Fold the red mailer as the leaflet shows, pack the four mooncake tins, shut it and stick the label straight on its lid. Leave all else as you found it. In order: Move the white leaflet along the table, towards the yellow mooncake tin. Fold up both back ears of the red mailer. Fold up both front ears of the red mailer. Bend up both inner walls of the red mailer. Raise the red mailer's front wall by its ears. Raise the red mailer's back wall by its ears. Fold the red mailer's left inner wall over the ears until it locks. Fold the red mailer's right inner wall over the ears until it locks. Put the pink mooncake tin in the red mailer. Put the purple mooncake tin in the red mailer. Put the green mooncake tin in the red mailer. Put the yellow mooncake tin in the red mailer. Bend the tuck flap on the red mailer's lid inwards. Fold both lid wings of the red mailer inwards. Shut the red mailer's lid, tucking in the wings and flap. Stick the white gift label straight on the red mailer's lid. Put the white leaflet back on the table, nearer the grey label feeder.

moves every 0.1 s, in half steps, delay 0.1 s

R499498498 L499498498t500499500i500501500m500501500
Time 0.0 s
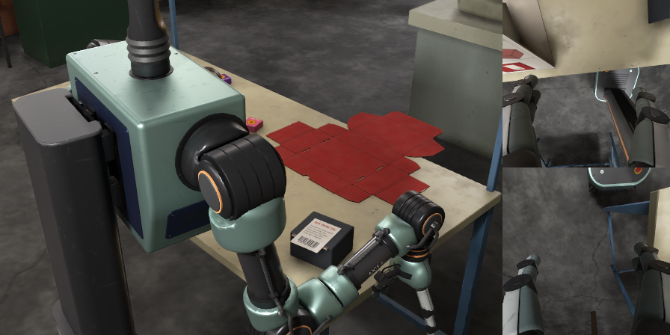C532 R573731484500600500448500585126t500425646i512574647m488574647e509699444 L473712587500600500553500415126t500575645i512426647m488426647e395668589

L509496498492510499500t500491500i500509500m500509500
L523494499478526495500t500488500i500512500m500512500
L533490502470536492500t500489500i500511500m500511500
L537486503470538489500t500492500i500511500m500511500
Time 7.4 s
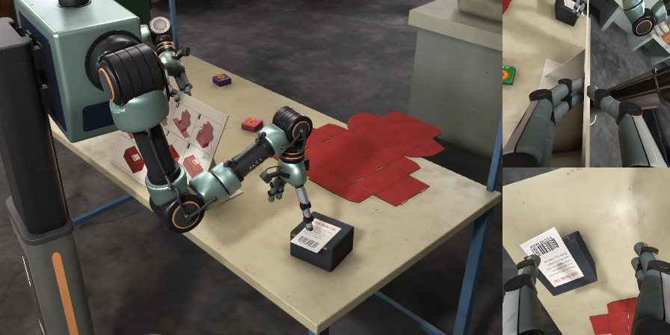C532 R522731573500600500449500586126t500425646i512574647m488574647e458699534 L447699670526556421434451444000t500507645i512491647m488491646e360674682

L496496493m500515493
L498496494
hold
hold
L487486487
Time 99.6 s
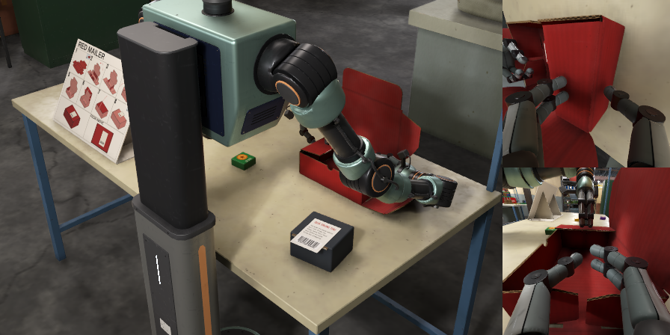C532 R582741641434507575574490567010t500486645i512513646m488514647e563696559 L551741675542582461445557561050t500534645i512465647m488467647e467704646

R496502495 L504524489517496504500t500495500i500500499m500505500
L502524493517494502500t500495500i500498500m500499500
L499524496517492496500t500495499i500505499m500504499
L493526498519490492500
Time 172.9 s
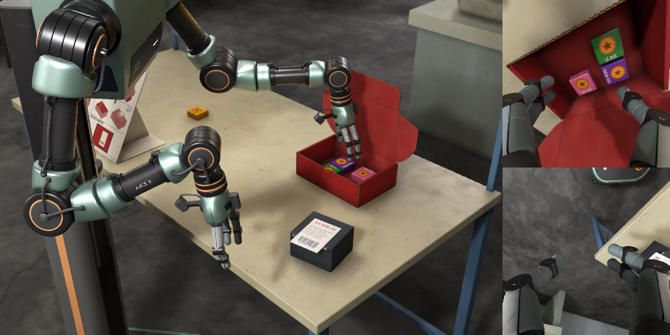C532 R486706505517599498515500599060t500461645i512538646m488538646e403678507 L567731648517599503482500598088t500553645i512448647m488448647e477671652

L506498495
L499498498
hold
hold
B498502506
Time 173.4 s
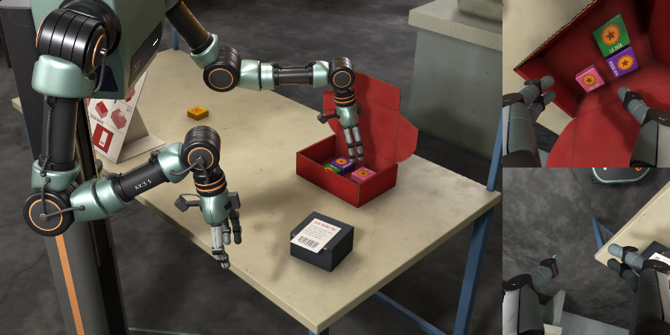C532 R486706505517599498515500599060t500461645i512538646m488538646e402678507 L569731647518598501492500600088t500553645i512448647m488448647e480670651

B494506517
B489511530
B484515542
B480519552
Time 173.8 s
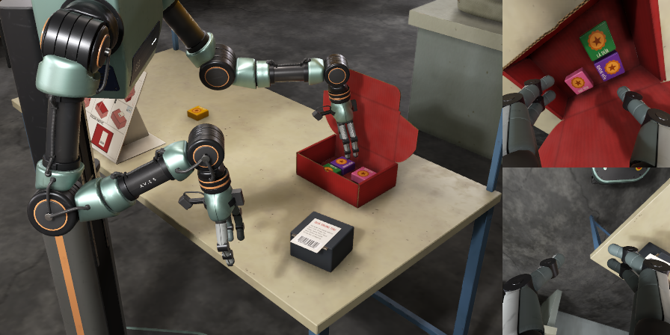C532 R488707510517599499511499599060t500461645i512538646m488538646e404678509 L565731656517598503487500599088t500553645i512448647m488448647e474670656

B477521560
B474523568
B473524572
B472525574
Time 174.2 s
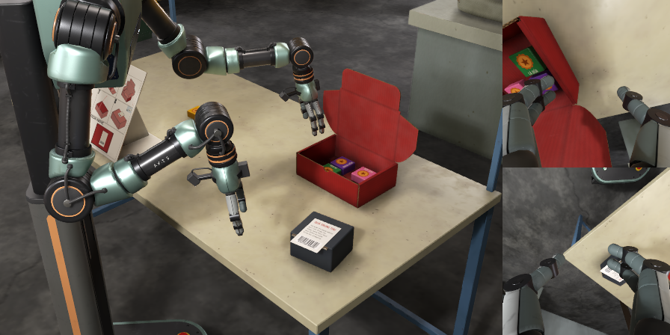C532 R491706536517599501493500600060t500461645i512538646m488538646e409678519 L540731693517598505469500595088t500553645i512448647m488448647e451670677

B471526576
B470526577
B472525573
B474523568
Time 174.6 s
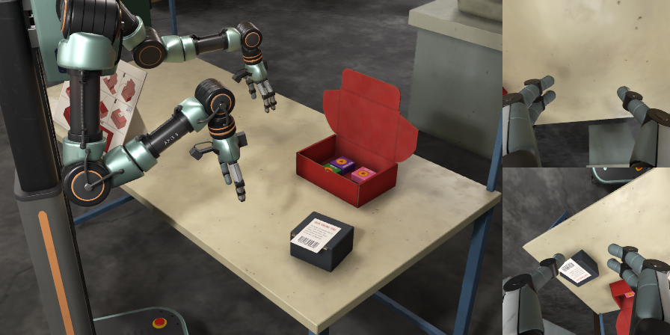C532 R489706568516599505470500595060t500461645i512538646m488538646e412678532 L501731731515598509449500586088t500553645i512448647m488448647e418670696

L499496496500500500500 B477521561
B481518551
B485514540
L503498497 B490510529
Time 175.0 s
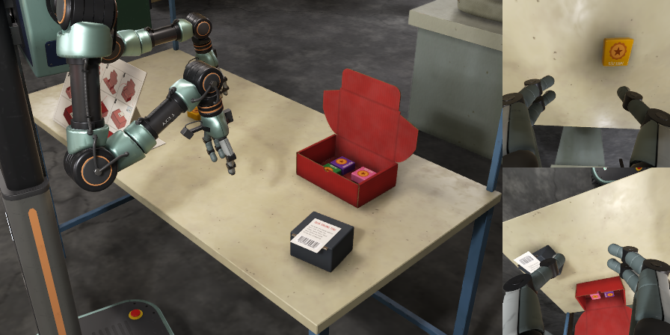C532 R481706591515599507454500589060t500461645i512538646m488538646e413678544 L466731754514598511435501576088t500553645i512448647m488448647e388670705

B494506517
hold
hold
hold
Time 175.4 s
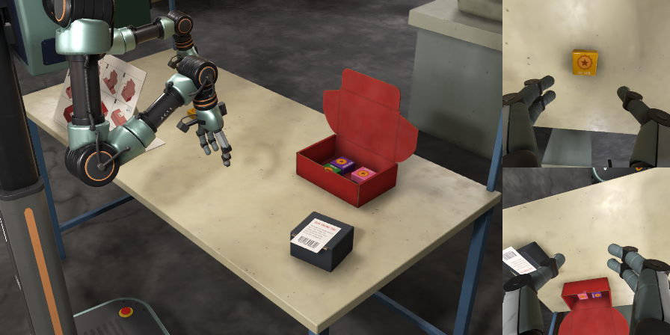C532 R477706600515599509448500585060t500461645i512538646m488538646e413678548 L449731762513598512429501571088t500553645i512448647m488448647e379670707

hold
L496498498
hold
hold
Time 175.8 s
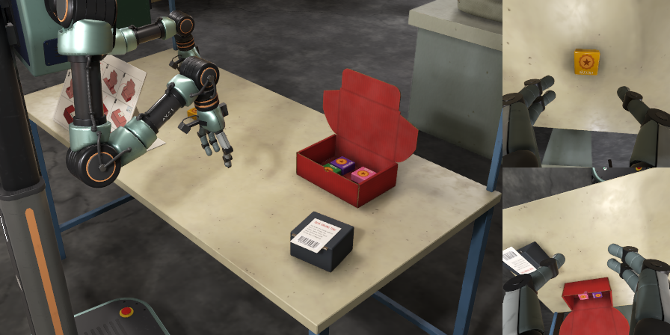C532 R478706600514599509448500585060t500461645i512538646m488538646e413678547 L450731762513598512429500571088t500553645i512448647m488448647e379670707

hold
hold
L500536497t500493500i500506500m500506500
L502574499t500487500i500512500m500512500
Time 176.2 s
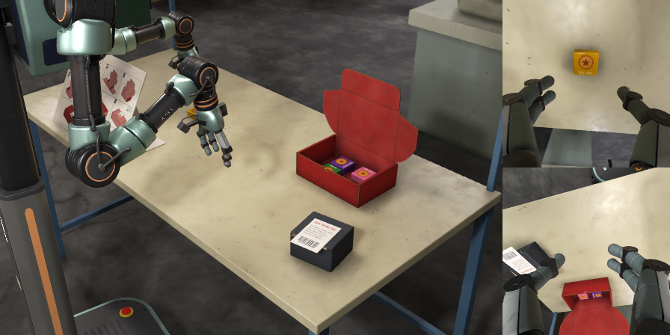C532 R478706600514599509448500585060t500461645i512538646m488538646e413678547 L450731762513598512429500571088t500553645i512448647m488448647e379670707

L500586497i500512500m500512500
L502576499i500512500m500512500
L500568497501498502500t500497500i500512500m500512500
L499554498t500497500i500512500m500512500
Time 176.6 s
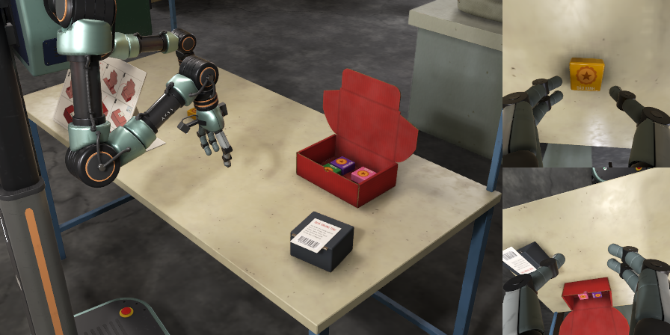C532 R478706600514599509448500585060t500461645i512538646m488538646e413678547 L450749762513599512429501571063t500541645i512460647m488460647e384668707

L499532498t500489500i500505500m500505500
Lt500496500i500501500m500501500
Lt500494499i500504499m500504499
L496498498t500490498i500511498m500511498
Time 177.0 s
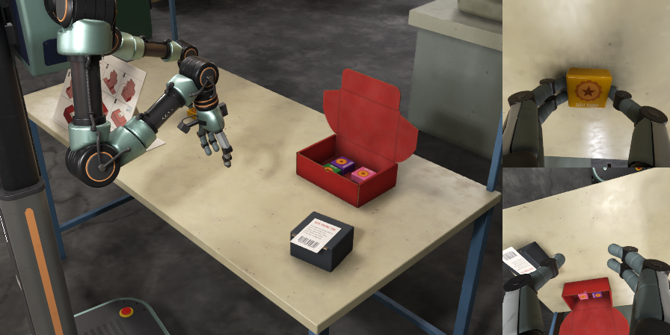C532 R478706600514599509448500585060t500461645i512538646m488538646e413678547 L451756762512599513429500570053t500537646i512467647m488467647e388665708

Lt500485497i500515497m500515497
Li500513497m500513497
Lt500482496i500515496m500515496
Li500514497m500514497
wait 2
L499458498
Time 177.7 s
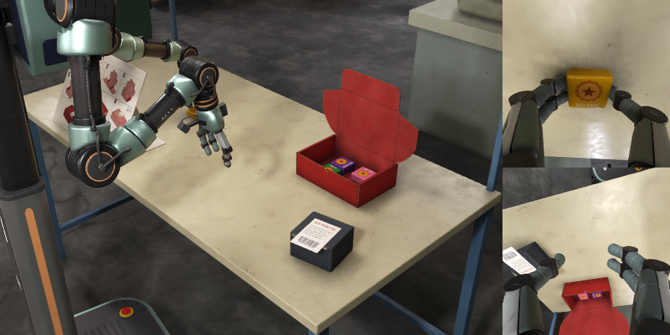C532 R478706600514599509448500585060t500461645i512538646m488538646e413678547 L451756762512599512429500570050t500537645i512470647m488470647e388665708

L502418496500498500500
L511408485500490500500
L525416474499480498500
L540426461500468500500
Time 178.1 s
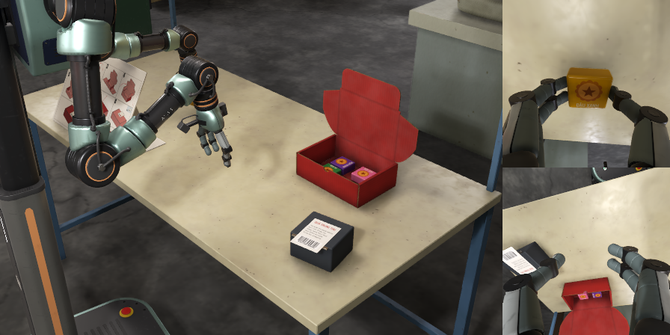C532 R478706600514599509448500585060t500461645i512538646m488538646e413678547 L453741760511598513425500566050t500537645i512470647m488469647e383669705

L547438456500462500500
L532460470500474500500
hold
hold
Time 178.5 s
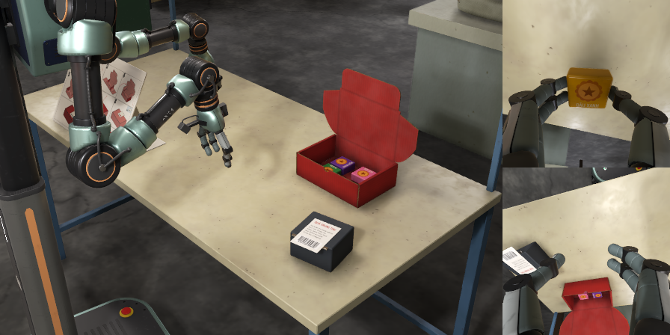C532 R478707600514599509448500585060t500461645i512538646m488538646e413678547 L460730753508598515413500549050t500537645i512470647m488469647e388669700

hold
hold
L499498498
B502495497
